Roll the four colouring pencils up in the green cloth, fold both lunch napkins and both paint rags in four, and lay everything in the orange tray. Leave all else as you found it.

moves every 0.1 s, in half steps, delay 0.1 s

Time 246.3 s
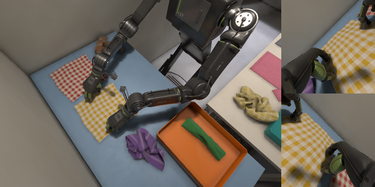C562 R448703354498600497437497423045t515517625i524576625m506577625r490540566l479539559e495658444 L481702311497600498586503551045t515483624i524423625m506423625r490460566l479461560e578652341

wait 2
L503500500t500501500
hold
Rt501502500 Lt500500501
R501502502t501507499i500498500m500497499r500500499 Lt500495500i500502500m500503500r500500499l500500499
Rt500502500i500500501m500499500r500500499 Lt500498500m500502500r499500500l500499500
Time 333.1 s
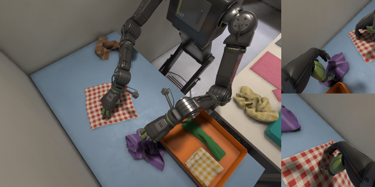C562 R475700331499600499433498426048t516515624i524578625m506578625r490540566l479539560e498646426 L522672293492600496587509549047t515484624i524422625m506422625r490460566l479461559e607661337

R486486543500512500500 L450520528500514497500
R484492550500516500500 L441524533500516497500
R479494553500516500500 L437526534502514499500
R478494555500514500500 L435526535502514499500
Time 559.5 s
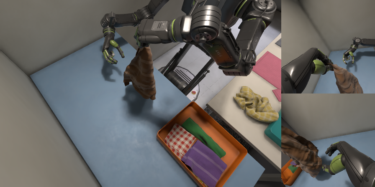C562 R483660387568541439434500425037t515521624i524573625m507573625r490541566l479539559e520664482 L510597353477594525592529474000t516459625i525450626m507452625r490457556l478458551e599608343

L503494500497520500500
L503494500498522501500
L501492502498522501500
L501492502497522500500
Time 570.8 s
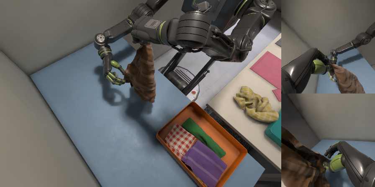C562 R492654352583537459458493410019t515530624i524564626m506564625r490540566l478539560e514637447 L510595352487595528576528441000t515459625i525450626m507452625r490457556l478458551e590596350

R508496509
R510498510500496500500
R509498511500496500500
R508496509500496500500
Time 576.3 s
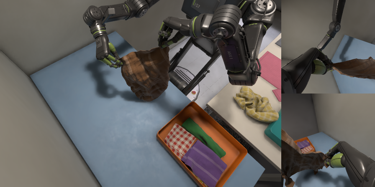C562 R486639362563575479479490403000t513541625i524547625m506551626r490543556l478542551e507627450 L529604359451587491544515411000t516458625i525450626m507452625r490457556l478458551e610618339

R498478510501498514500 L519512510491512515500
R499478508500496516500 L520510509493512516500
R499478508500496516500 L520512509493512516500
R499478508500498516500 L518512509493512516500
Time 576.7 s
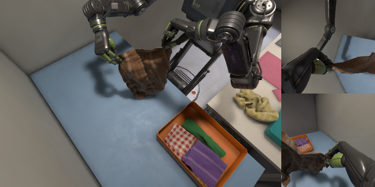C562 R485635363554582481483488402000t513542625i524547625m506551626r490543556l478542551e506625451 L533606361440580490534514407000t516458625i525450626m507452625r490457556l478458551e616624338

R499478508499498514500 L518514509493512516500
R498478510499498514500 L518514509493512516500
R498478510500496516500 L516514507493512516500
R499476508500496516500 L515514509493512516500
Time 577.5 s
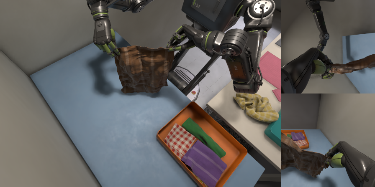C562 R483626366535592482490484402000t513542625i524547625m506551626r490543556l478542551e504622453 L539613364421561495514509401000t516458625i525450626m507452625r490457556l478458551e627637340

R500476510499498514500 L515516509493512516500
R499478508499498514500 L515514509493512516500
R499478508500498516500 L515514509493512516500
R501478507501498514500 L515516509491512515500
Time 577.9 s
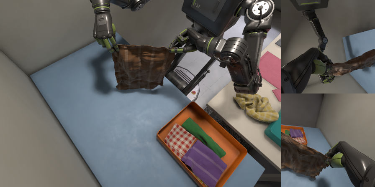C562 R482622367525595482494483402000t513542625i524547625m506551626r490543556l478542551e503620454 L542616365413550499504504400000t516458625i525450626m507452625r490457556l478458551e632643343

R501480507500498513500 L512512505495508512500
R499486506499498508500 L509508505496506508500
R499492506 L505504506497504505500
hold
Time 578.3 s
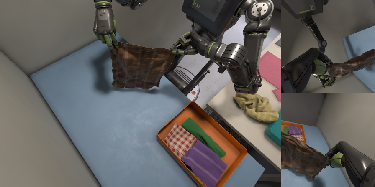C562 R482619368517597483497483402000t514542625i525547625m506551626r490543556l478542551e502618454 L544619366410543502498500400000t516458625i525450626m507453625r490457556l478458551e636648346

R498498504500500500500
R500498503
hold
hold
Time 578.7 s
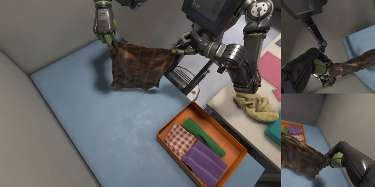C562 R482619368517597483497483402000t514542625i525547625m506551626r490543556l478542551e502618454 L544619367409542502497500400000t516458625i525450626m507453625r490457556l478458551e636648346

hold
hold
hold
hold
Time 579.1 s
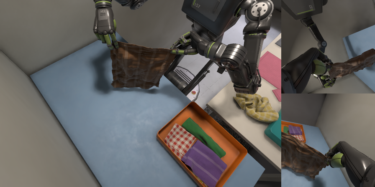C562 R482619368517597483497483402000t514542625i525547625m506551626r490543556l478542551e502618454 L544619367409542502497500400000t516458625i525450626m507453625r490457556l478458551e636648346

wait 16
B505501500
B515504500
B528507500
B538510500
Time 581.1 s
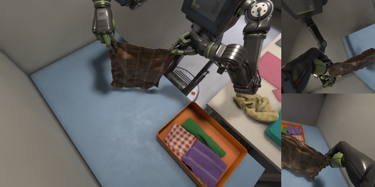C562 R480618366517597482497482402000t514542625i525547625m506551626r490543556l478542551e500618452 L542618364409542502498500400000t516458625i525450626m507453625r490457556l478458551e635648343

B543512500
B544512499
B542511499
B535509500
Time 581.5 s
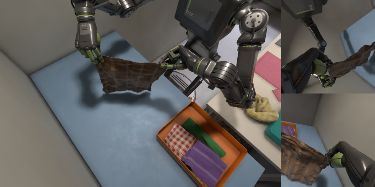C562 R468619348517597483497483401000t514542625i525547625m506551626r490543556l478542551e490618436 L529619346409542503497501400000t516458625i525450626m507453625r490457556l478458551e624648328

B525506500
B512503500
hold
hold
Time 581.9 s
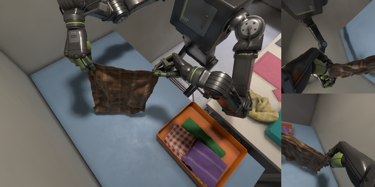C562 R462619340517597483497483401000t514542625i525547625m506551626r490543556l478542551e483619427 L524619338409542503497500400000t516458625i525450626m507453625r490457556l478458551e617648318

hold
hold
hold
hold
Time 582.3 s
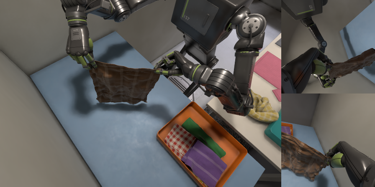C562 R463618342517597482497483402000t514542625i525547625m506551626r490543556l478542551e483618427 L525619340409542502497500400000t516458625i525450626m507453625r490457556l478458551e617648319

hold
hold
hold
hold
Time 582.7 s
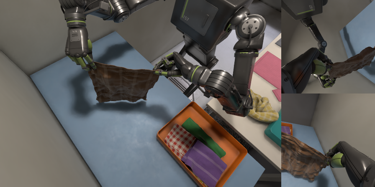C562 R463618341517597483497483402000t514542625i525547625m506551626r490543556l478542551e483618427 L525619339409542503497500400000t516458625i525450626m507453625r490457556l478458551e617648318

hold
hold
R501498502 L500498503
hold
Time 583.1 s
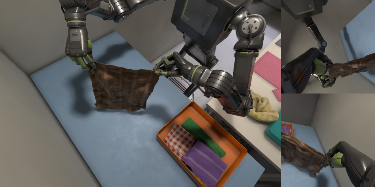C562 R463619341517597483497483402000t514542625i525547625m506551626r490543556l478542551e483618427 L525619339409542502497500400000t516458625i525450626m507453625r490457556l478458551e617648318

hold
hold
hold
hold
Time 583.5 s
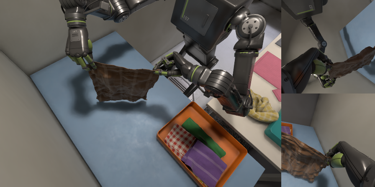C562 R463619341517597483497483402000t514542625i525547625m506551626r490543556l478542551e483618427 L525619339409542502497500400000t516458625i525450626m507453625r490457556l478458551e617648318

hold
hold
hold
hold
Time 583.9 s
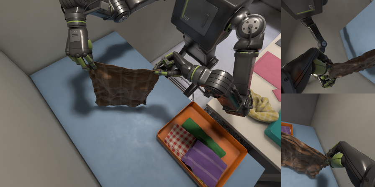C562 R463619341517597483497483402000t514542625i525547625m506551626r490543556l478542551e483618427 L525619339409542502497500400000t516458625i525450626m507453625r490457556l478458551e617648318

hold
hold
hold
hold
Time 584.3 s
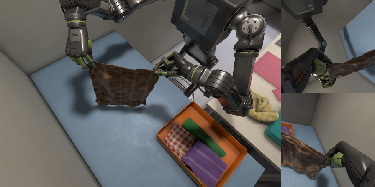C562 R463619341517597483497483402000t514542625i525547625m506551626r490543556l478542551e483618427 L525619339409542502497500400000t516458625i525450626m507453625r490457556l478458551e617648318

hold
hold
R494498508500502500500 L496498501498502501500
R486498511500504500500 L487500497497506500500
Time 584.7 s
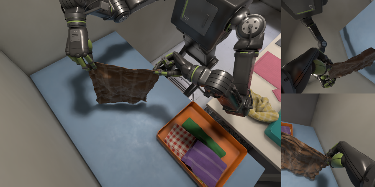C562 R463619341517597483497483402000t514542625i525547625m506551626r490543556l478542551e483618427 L524619339409542503497500400000t516458625i525450626m507453625r490457556l478458551e617648318

R477500516500508500500 L478502495496510498500
R471502518498510501500 L472502494496510501500
R470504520498512501500 L471502496496510501500
R472504523500512500500 L473504499494510499500
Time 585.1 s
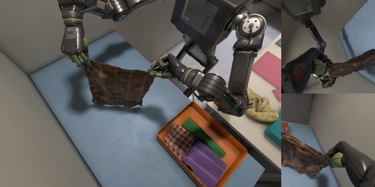C562 R458619344516597481491483402000t514542625i525548625m506551626r490543556l478542551e482619429 L519620338410542508490497401000t516458625i525450626m507453625r490457556l478458551e612647318

R482508528 L482508507494508499500
R493514529500504500500 L494514518496504501500
R500516531 L500518526496502501500
R505518532 L507518531
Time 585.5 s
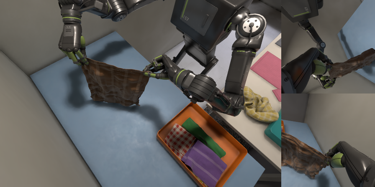C562 R454622349515597481485483403000t514542625i525548625m506551626r490543556l478542551e480622434 L515623340410542511485494401000t516458625i525450626m507453625r490457556l478458551e607646319

R505518532 L508520532497500500500
R504520530 L507520531
R504520530 L507520531497500500500
R507520531 L508520529496500501500
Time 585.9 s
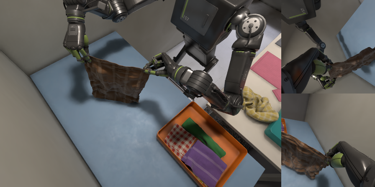C562 R455627356514597481485483403000t514542625i525548625m506551626r490543556l478542551e480628440 L516627346410542510485492401000t516458625i525450626m507453625r490457556l478458551e609650321

R505518532 L510520531
R505518532 L507518531
R506520529 L507520531497500500500
R506520529502498499500 L508520529
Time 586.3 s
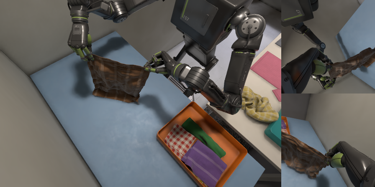C562 R456631362514597480485483403000t514543625i525548625m506551626r490543556l478542551e480634446 L517632353410542510485490402000t516458625i525450626m507453625r490457556l478458551e611653323

R506520529 L510520531497500500500
R506518529503500500500 L508518529
R505514525 L507514525498500501500
R504508517 L505510519
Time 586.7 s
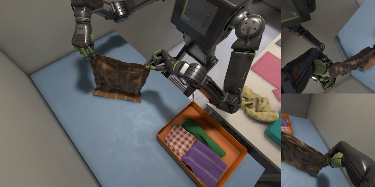C562 R457636368515597482485484402000t514543625i525548625m506551626r490543556l478542551e481638451 L518636359410542509485488402000t516458625i525450626m507453625r490457556l478458551e613656325

R503504510
L505500503
hold
hold
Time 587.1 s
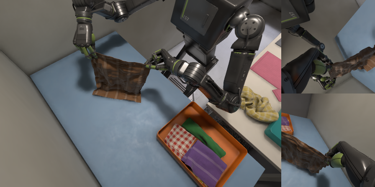C562 R457637370515597482485484402000t514543625i525548625m506551626r490543556l478542551e481639454 L518638361410542509485488402000t516458625i525450626m507453625r490457556l478458551e614657326

L503498500
hold
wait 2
R502502506 L504502507
R503508513 L506508513
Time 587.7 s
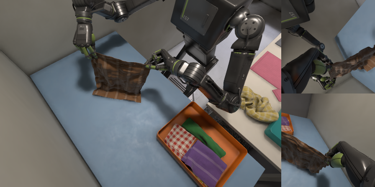C562 R457637370515597482485484402000t514543625i525548625m506551626r490543556l478542551e481639454 L518638360410542509485488402000t516458625i525450626m507453625r490457556l478458551e614657326

R505514522 L508514522497500500500
R504518527 L507518528
R504520530502500499500 L508522532
R507522531 L507522531498500501500
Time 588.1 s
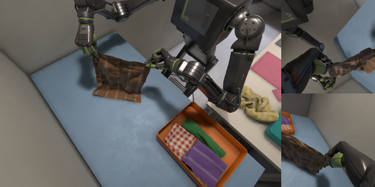C562 R458641374515597482485484402000t514543625i525548625m506551626r490543556l478542551e482642458 L519641365410542508485487402000t515458625i525450626m507453625r490457556l478458551e615659328

R507522531 L508522529
R506522529 L508522529
R506522529503500500500 L508522529497500500500
R506520529 L507522531
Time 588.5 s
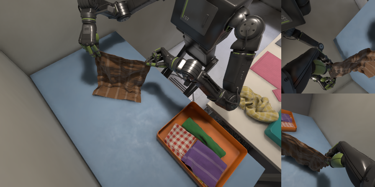C562 R459646380515597483485485402000t514543625i525548625m506551626r490543556l478542551e484646464 L520646371409542508485486402000t515458625i525450626m507453625r490457556l478458551e617662332

R506520529 L508522529
R506522529 L508522529
R506522529 L508520529498500501500
R506520529 L508520529
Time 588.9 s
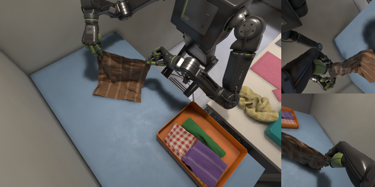C562 R460651387515597484485486402000t514543625i525548625m506551626r490543556l478542551e486649471 L521652377410542507485485402000t515458625i525450626m507453625r490457556l478458551e619665335

R506520529503498500500 L508522529497500500500
R506522529 L508522529
R506522529 L508522529
R504520527 L508520529
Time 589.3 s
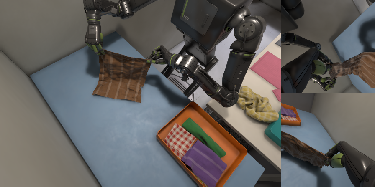C562 R461656393515598485486487402000t514543625i525548625m506551626r490543556l478542551e488651477 L522657384409542507485483402000t515458625i525450626m507452625r490457556l478458551e620668339

R503516523 L507518525
R504510517502500499500 L505512516497500500500
R504504507
L504500502500500500500
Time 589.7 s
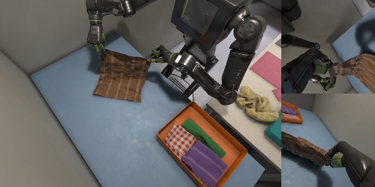C562 R461660398516598485485488402000t514543625i525548625m506551626r490543556l478542551e491653483 L522661389409542506485483403000t515458625i525450626m507452625r490457556l478458551e621670342

hold
hold
hold
hold
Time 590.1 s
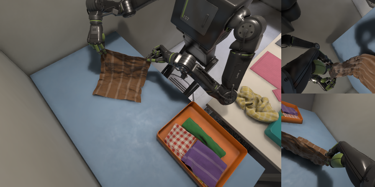C562 R461661398516598486485488402000t514543625i525548625m506551626r490543556l478542551e491653483 L522661389409542506485483403000t515458625i525450626m507452625r490457556l478458551e621670342

L504498499
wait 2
R501500494 L503502495502500499500
R498502488501500502500 L500506487e504502502
R495506478504500502500 L497510477503500497500
R493512469506500501500 L496512473505500496500
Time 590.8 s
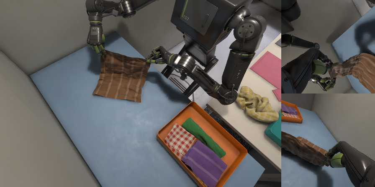C562 R461661397515598486485489402000t514543625i525548625m506551626r490543556l478542551e491653482 L522662387410542507485484402000t515458625i525450626m507452625r490457556l478458551e622671343

R492514468506500501500 L495514468505498493500
R492514468507500502500 L493514467505498493500
R492512468507500502500 L495514468505500496500
R493512469506500501500 L495514468505500496500
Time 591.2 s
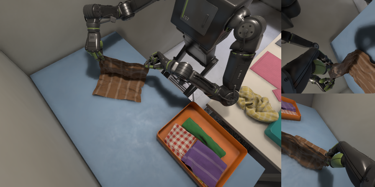C562 R458665390515599491485494401000t514543625i525548625m506551626r490543556l478542551e489653475 L520665381411546508485488402000t515458625i525450626m507453625r490457556l478458551e622669341

R493514469506500501500 L495516468505500493500
R493514469505500503500 L495516468505500493500
R493516469505500503500 L495516468505498493500
R493516472506500501500 L496518470503498495500
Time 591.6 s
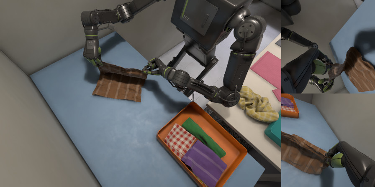C562 R457669383514599496486498401000t514543625i525548625m506551626r490543556l478542551e488652468 L518669374413549510485493401000t516458625i525450626m507453625r490457556l478458551e622668339

R493518472506500501500 L494520471503498495500
R493518472504502502500 L494520471502498493500
R494520474504500502500 L497520474502498490500
R494522477504500502500 L497520474501498489500
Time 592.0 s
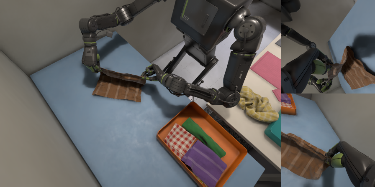C562 R455674377514599500485502401000t514543625i525548625m506551626r490543556l478542551e487651461 L516674368416553510486496401000t516458625i525450626m507453625r490457556l478458551e622667337

R494524477504500502500 L495522475500498490500
R494522477503500503500 L497524477501498492500
R494522477504500502500 L498524476502498490500
R494522477505500503500 L497522474501498489500
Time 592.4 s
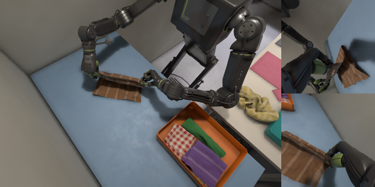C562 R453680371513599503485505401000t514543624i525548625m506551626r490543556l478542551e487650455 L514680363419558509487498401000t516458625i525450626m507453625r490457556l478458551e620666336

R494522477505500503500 L497522477501498489500
R495526478504500502500 L497524477501498489500
R494526479504500502500 L497524477501498489500
R496524480 L498524478500498490500
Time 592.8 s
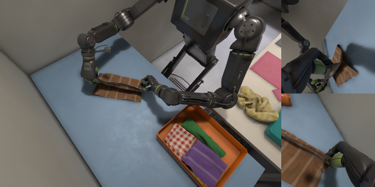C562 R452686366512599507485509401000t514543624i525548625m506551626r490543556l478542551e488649449 L513685357424565509488501401000t516458625i525450626m507453625r490457556l478458551e617665335

R495526481503500500500 L499526480501498492500
R495526481504500502500 L499526480501498492500
R495526481 L499526480501500489500
R496526483503500503500 L500526482501500489500
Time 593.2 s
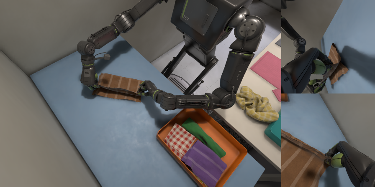C562 R451692361512599510486512402000t514543624i525548625m506551626r490543556l478542551e489647442 L512691353428569509490502401000t516458625i525450626m507453625r490457556l478458551e614665335

R497522487 L500522484501498492500
R497514490501500502500 L501516489501498494500
R497508497 L503508495499500496500
R498500501
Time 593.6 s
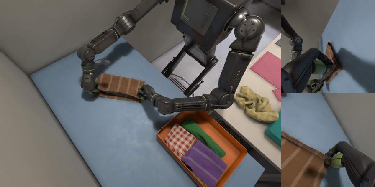C562 R451697358511599512486514402000t514543624i525549625m506551626r490543556l478542551e490646437 L511696350432573509490504401000t516458625i525450626m507453625r490457556l478458551e612664334

hold
R498496504500500500500
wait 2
R498496501t503520491i496490496m499489494r500499501l500500501 L503500497t502479491i496509496m499507496r500501501l500501501
R499496498t502510496i497497498m500495496r500498503l500499503 L503498495t501489496i498504498m499501498r500502503l501502503
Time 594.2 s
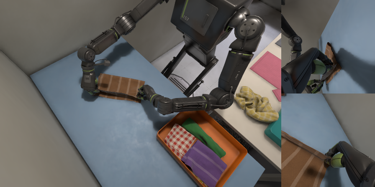C562 R450697358511599512486514402000t514543624i525549625m506551626r490543556l478542551e490646437 L511696350432573509490503401000t516458625i525450626m507453625r490457556l478458551e611664334

R498496494t501489500i499511500m500511499r500497506l500499505 L504498492t500510500i500487501m500486501r501503506l501502507
R498496491t501493500i498506500m500505499r500498508l501498507 L503498487t499507500i500493500m500493501r500502508l501502507
R498496488t500485500i499515499m500513500 L501498486t498515500i499488498m500483501
R501496486t500488500i499513499m500510500r500501503l501499503 L499496486t499512500i499491499m500488500r500499503
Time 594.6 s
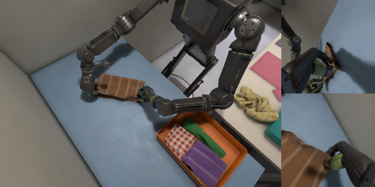C562 R450697357511599512486514402006t515536624i524556625m506558625r490540564l478540558e490644435 L511696348433573509490503401007t516464625i524441626m507443626r490460564l479461558e611664334

R501496486t500492500i500510500r500500502 L499496486t500508500m500491500r500500502l500500501
R500494490i500503500r500500501 L500494487t500503500r500500501
R495482494 L505484491
R488468495t500499500i500501500m500501500 L514470491t500501500i500499500m500499500
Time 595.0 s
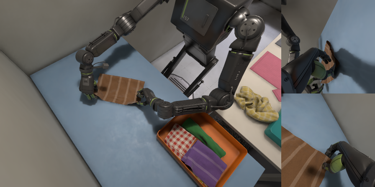C562 R449697354511599512486514402026t515526624i524568625m506567625r490540566l479539559e491642431 L511696344433573509490503401026t515474624i523433625m507433625r490460566l479461559e610663333

R484456500 L519456495
R483446504t500498500i500502500m500502500 L520446496t500503500i500497500m500497500
R489452509498502501500i500501500 L511454501502496499500t500506500i500494500m500494500
R497468513496502501500 L499472508502490496500t500506500
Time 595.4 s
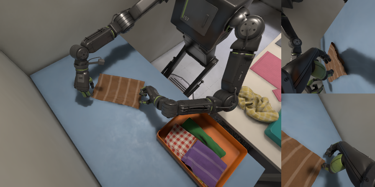C562 R445687353511599512486513402029t515525624i524569625m506569625r490540566l479539559e489636429 L514686343433573509491503400030t515476624i523431625m507430625r490460566l479461560e613661330

R502474519494502499500 L489478514501484492500
R502466524493504501500 L484474518501480489500
R503462529491504502500 L484470521500476487500
R503458532491502502500 L484470521500476487500
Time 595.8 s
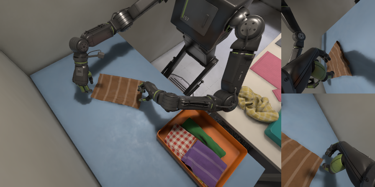C562 R445680357510599507483509402030t515524624i524569625m506570625r490540566l479539559e487639436 L512681346437578501504505400040t515481624i523426625m507426625r490460566l479461560e612660329

R502456537490502500500 L481470521501476489500
R502458540490504500500 L481474521503476487500t500503500i500497500m500497500
R502464540493504501500 L481478521503476487500t500512500i500488500m500488500
R501472536494506502500 L483482517504476489500
